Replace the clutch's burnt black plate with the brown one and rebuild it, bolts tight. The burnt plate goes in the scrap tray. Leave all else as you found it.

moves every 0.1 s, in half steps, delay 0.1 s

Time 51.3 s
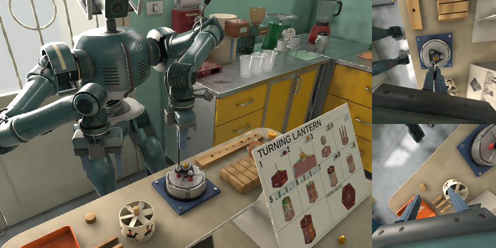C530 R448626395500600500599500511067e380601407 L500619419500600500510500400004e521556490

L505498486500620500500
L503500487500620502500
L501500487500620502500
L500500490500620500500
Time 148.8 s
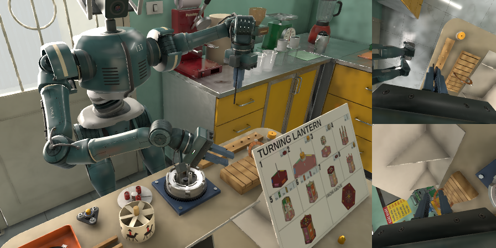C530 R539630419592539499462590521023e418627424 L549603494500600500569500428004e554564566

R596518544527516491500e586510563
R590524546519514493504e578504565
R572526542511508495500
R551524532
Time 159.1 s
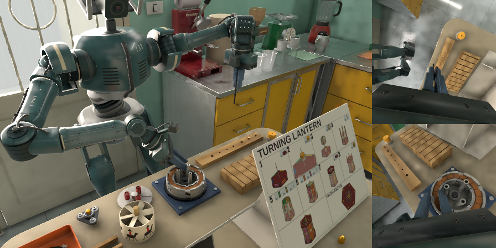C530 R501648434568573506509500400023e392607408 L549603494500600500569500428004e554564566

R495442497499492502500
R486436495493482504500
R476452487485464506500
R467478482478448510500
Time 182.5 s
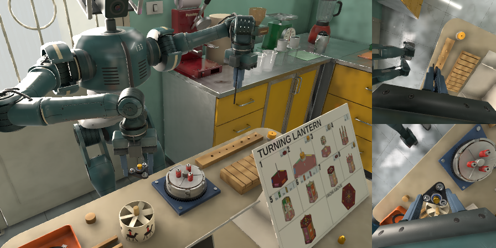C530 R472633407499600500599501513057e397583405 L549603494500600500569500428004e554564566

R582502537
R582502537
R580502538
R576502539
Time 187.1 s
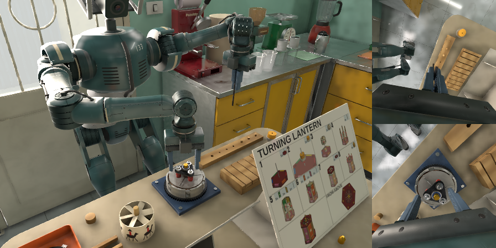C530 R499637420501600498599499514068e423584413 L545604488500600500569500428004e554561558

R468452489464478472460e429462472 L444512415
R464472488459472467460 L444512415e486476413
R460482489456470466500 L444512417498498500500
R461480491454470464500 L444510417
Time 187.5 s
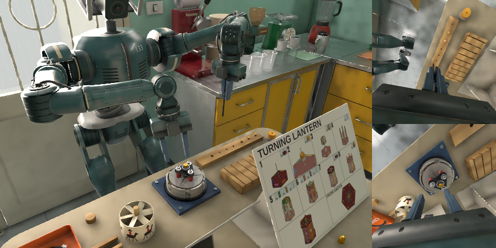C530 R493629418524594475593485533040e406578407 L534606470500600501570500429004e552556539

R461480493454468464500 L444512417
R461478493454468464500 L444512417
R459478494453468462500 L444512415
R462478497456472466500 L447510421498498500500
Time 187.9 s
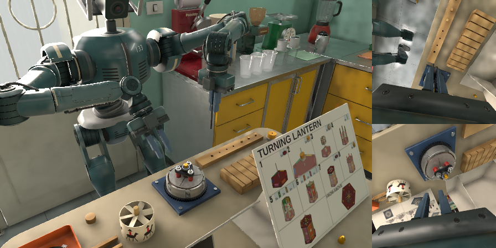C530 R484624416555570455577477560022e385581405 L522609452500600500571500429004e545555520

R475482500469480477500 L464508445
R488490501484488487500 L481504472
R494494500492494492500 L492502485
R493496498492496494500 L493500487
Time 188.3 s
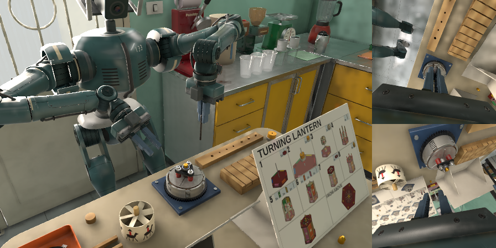C530 R479621416571552452565479573022e375584406 L515610442500600500571500430004e541555511

R494496500492496494500 L491502488
R496496501492494494500 L491502488
R502496510494492493500e483554506 L492502485
R500496508494492493500e475604517 L492500485
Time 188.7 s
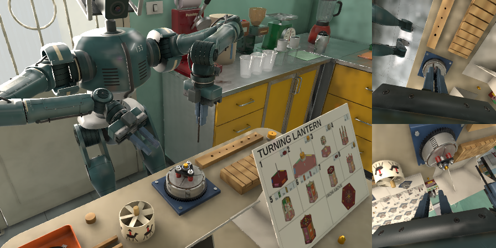C530 R478620417575545452561480577022e371589407 L513610439500600500571500430004e539556509

R488496495492496494500e468618529 L490502486
R487498489493500496500e474592529 L490502486
Re491566523 L490502486
R500498498e498548517 L493502487
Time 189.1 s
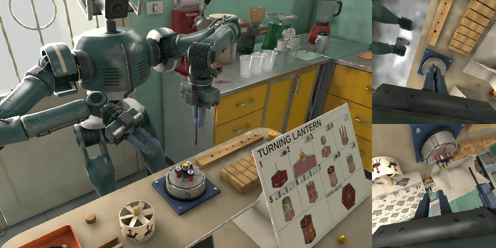C530 R477619416578541453558482579022e366609412 L511611436500600500571500430004e537556506

Re499530511 L494502493
R498500499
R500500500
hold
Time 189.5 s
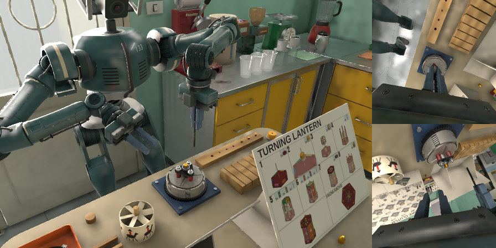C530 R477619416578540452558482579022e366613414 L510611435500600500571500430004e537556505

R503500503498498500500e505510503
R510494514495492497500e513562526
R507492513495492495500e515618560
R490500492497498495500e507632587
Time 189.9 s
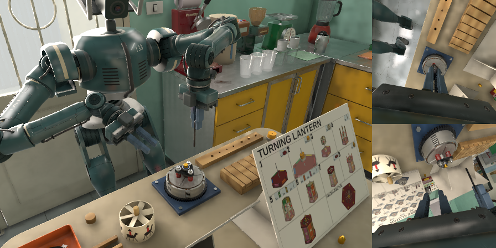C530 R478618418580539455555483582022e368625419 L510611435500600499571500430004e537556505

R482502484497500495500e494590574
R485500489495498495500e488544544
R493496498493496496500e487520524
R496498499493496496500
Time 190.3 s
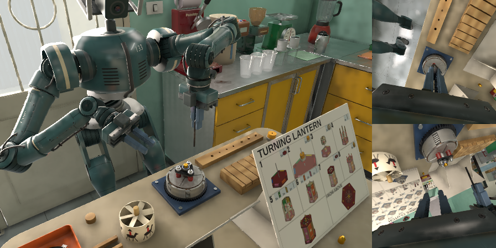C530 R475618416582535455553483583022e366638430 L510611435500600500571500430004e537556505

R496496499495496495500e485508514
R491494498492494492500 L496500493
R485490498486486485500 L489504480501498498500
R479488497479480483500e421476524 L480510470
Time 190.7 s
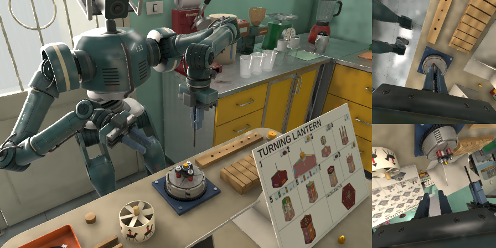C530 R474617416586528457548486586022e359637433 L510611434500600500571500430004e535556503

R475488498476478479500e424480534 L479518466
R475486500476478479500e432478534 L485526473500498500500
R475486500476478479500e439472528 L492532485
R479488499479480483500e452470516 L497528495
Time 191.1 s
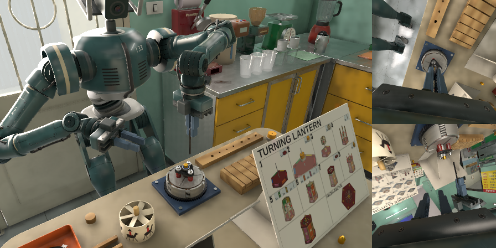C530 R469614415594508468532495595022e344632440 L506615428500600501573500431004e531559497

R487494499e475482506
R498496499497498497500e494494501 L500504500
R502498501500500498500
hold
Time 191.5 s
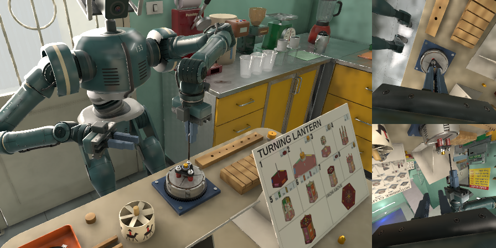C530 R466613415597500474526501597022e341630440 L506618427501600500573500431004e531560497

hold
hold
hold
L500506500498502500500
L500512500
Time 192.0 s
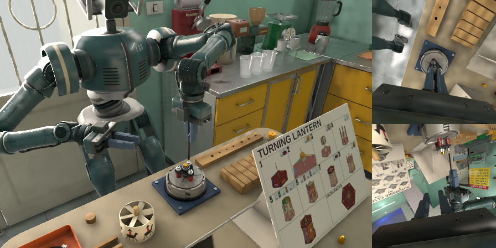C530 R467613415597500475525500597022e341630441 L506618427500600500572500431004e531560497

L500512500
L500508500
L500506500
L502506500
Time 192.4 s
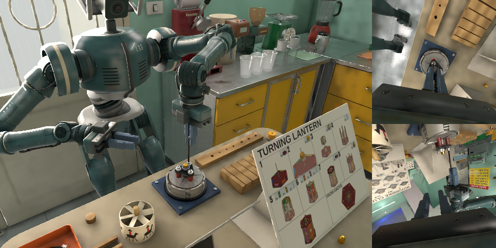C530 R467613415597500475525500597022e341630441 L506621427500600500572500431004e532561497

L502506500
L500504500
L500502500
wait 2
L503502497500550500500
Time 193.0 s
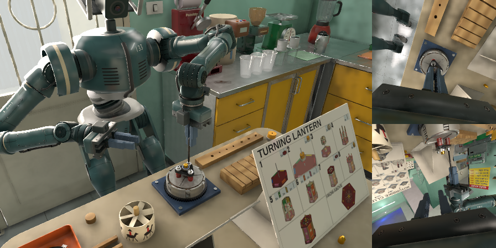C530 R467613415597500475525500597022e341630441 L506621427500600500572500431004e532561497

L504500493500598500500
L504500491502618500500
L502500491500618500500
L500500492500618500500
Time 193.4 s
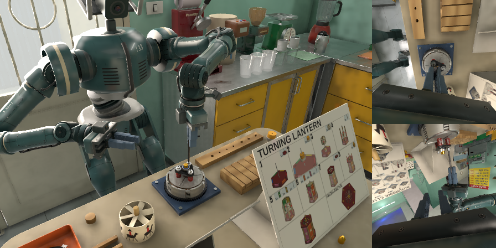C530 R467613415597500474526500597022e341630441 L507621426501600500513500401004e532565496

L498500492500620502500
L496500493500620502500
L494500493500620500500
L493500496500620500500
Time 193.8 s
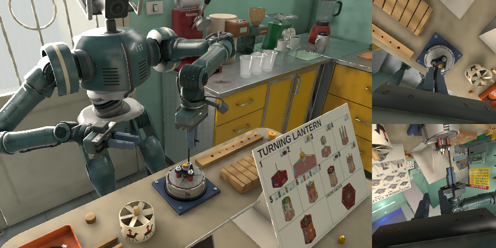C530 R467613415597500474526500597022e341630441 L506621424500600500433500426004e532568494

L491500498502620500500
L492500500502618501500
L492500500502618501500
L492500502500620500500e500502500
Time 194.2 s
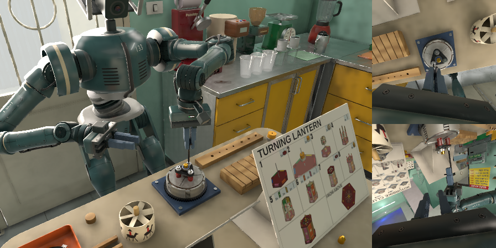C530 R467613415597500474526500597022e341630441 L505621424500600500400500504004e531570493

L493500504500620500500
L493500506500620500500
L495500505502618501500
L496500507502618501500
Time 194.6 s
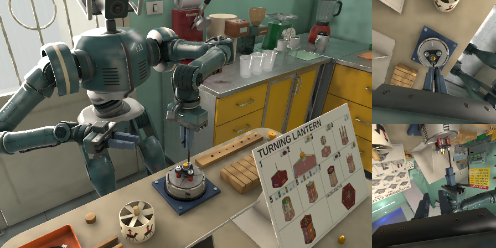C530 R467613415597500475525500597022e341630441 L503621424500600499439501579004e531571493

L498500509500620500500
L498500509500620500500
L500500508500620500500
L502500508502618500500
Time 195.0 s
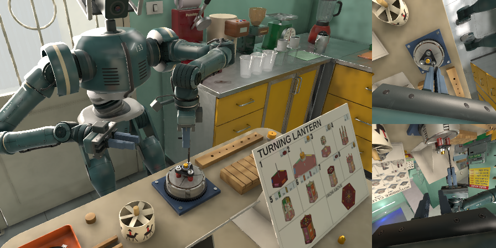C530 R467613415597500475525500597022e341630441 L502621426500600500521500598004e533573494

L504500507500618502500
L506500507500620502500
L507500504500620500500
L507500504502620500500
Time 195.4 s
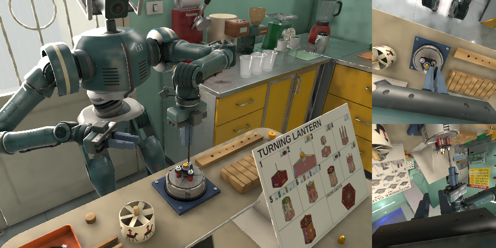C530 R467613415597500475525500597022e341630441 L504622428500600499589500546004e534575495

L509500502502610500500
L504494501
L500486500500502500500
L496486499500444500500
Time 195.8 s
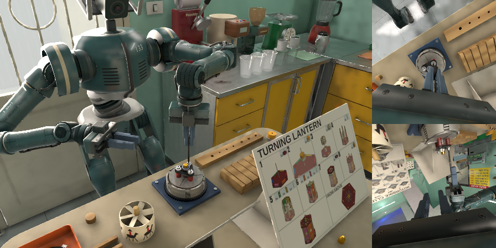C530 R467613415597500474526500597022e341630441 L505621428500600500599500490004e535575495

L492492500500402500500e496484499
L491502498500384500500
L493500496500382498500
L494500493500380498500
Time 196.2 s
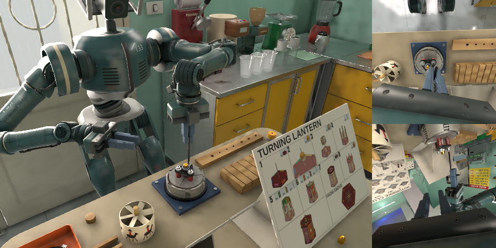C530 R467613415597500474526500597022e341630440 L503620428500600500583500556004e534572495

L496500491500380500500
L498500492500380500500
L500500492500380500500
L500500492498382499500
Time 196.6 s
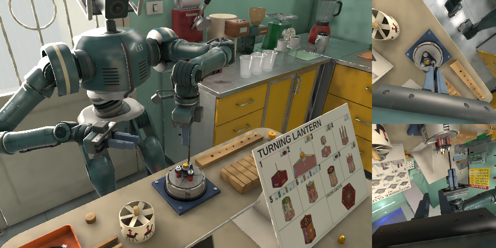C530 R467613415597500474526500597022e341630440 L503620426500600500510500600004e532571493

L502500491498382499500
L504500493500380500500
L507500494500380500500e496486501
L507500496500380498500
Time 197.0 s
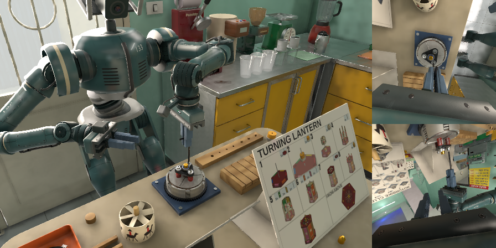C530 R467613415597500474526500597022e341630440 L503620424500600500430500571004e531570493

L507498496500380498500
L510500498500380500500
L510500500498380500500
L509500504500380498500
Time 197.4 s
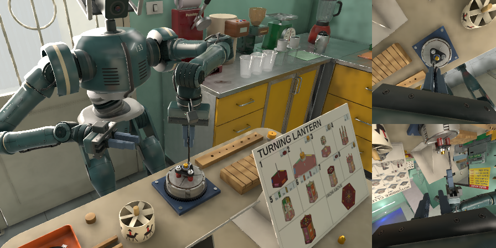C530 R467613415597500474526500597022e341630441 L505620424500600500400500492004e531568493

L507500504500382498500
L506500507500382500500
L506500507500380500500
L504500507500380500500
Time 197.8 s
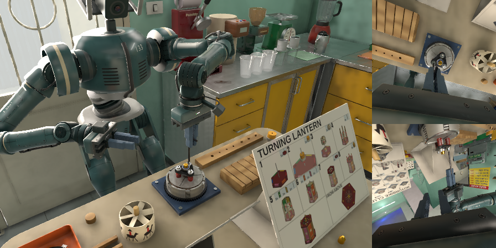C530 R467613415597500475525500597022e341630441 L506620425500600500442500418004e532565495

L502500508500380500500e500480508
L500498508500380498500
L498498509500388498500
L498502507500430500500
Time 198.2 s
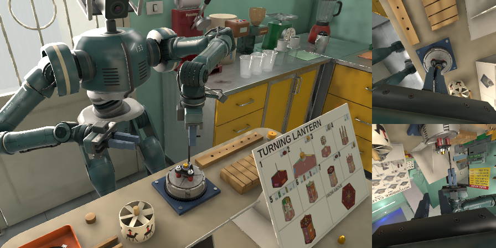C530 R467613415597500475525500597022e341630440 L507620426501600500526500403004e531561496

L500504502500474502500
L502506500
L500506500
L500508500
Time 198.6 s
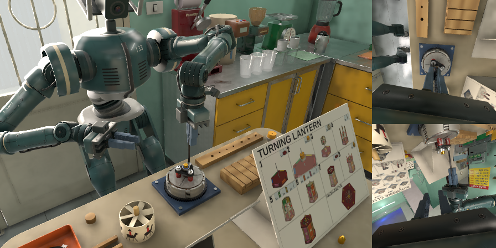C530 R467613415597500475525500597022e341630440 L507621427500600500545500411004e532562497

L500508500
hold
hold
hold
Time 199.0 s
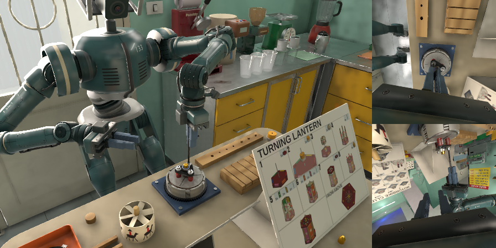C530 R467613415597500474526500597022e341630440 L506622427499600500545500411004e532562497

L501500498500548498500
L502500493500598498500
L502500491502620500500
L500500492502622500500
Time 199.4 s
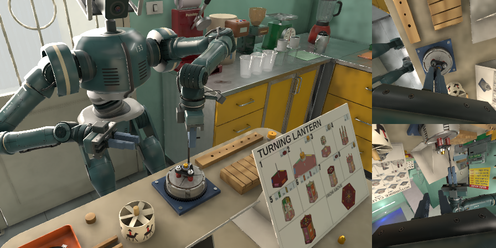C530 R467613415597500474526500597022e341630440 L507622426500600500490500400004e532564495

L498500492500622500500
L496500493500620500500
L494500493500620500500
L493500496500622500500
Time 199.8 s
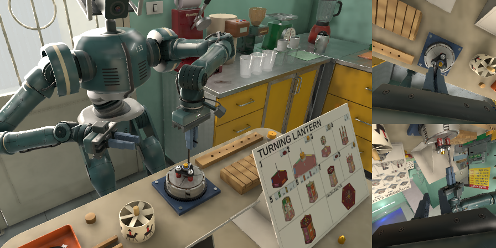C530 R467613415597500474526500597022e341630440 L506622424500600500417500445004e531568494

L491500498500622500500
L492500500500620500500
L490500502502620501500
L493500504502622501500
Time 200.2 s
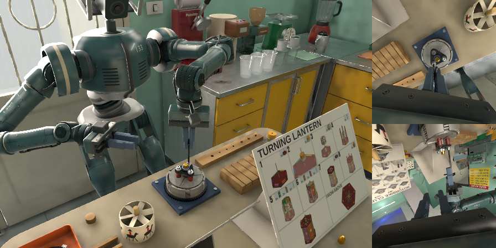C530 R467613415597500475525500597022e341630440 L504622424500600500404500529004e531570493

L493500504500622500500e500500498
L493500506500622500500
L496500507500620500500
L498500509500620502500
